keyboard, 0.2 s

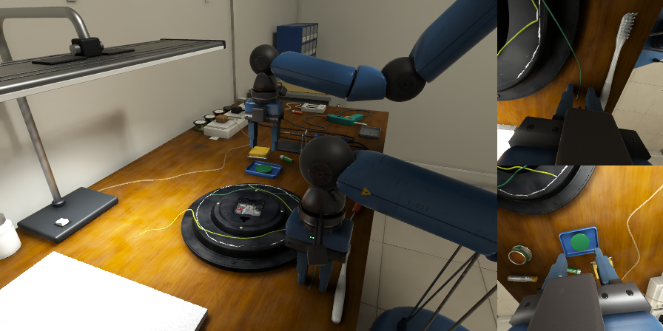R 38 339 791, 0 100 0, -91 0 42, 53. L 106 416 381, 0 100 0, 90 0 -43, 26. Camera 428, -1 46 89, 100 2 0

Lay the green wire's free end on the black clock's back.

L> x26
